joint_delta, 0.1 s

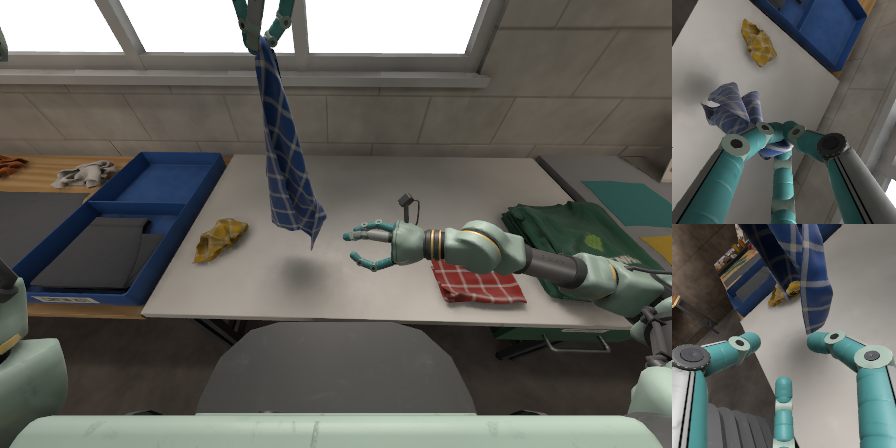R joints 53 57 -71 134 -124 27 -29, 411 -45 1019, 31 89 -34, 31 -43 -85, 50, tips 0 -33 147, 29 16 146, -29 16 146. L joints 138 4 -113 60 164 -141 -21, 547 126 1355, 25 44 -86, 40 76 51, 0, tips 0 5 148, 4 -4 148, -8 -6 149. Torso joints 398. Base. Head 0 49. Camera 104 -2 1430, 66 0 -75, 0 -100 0

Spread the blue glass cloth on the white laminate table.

R499478519510442554540495t500504500i497499500m503498500 L500500500500500500500529t500476485i474517478m529519478 B500500500
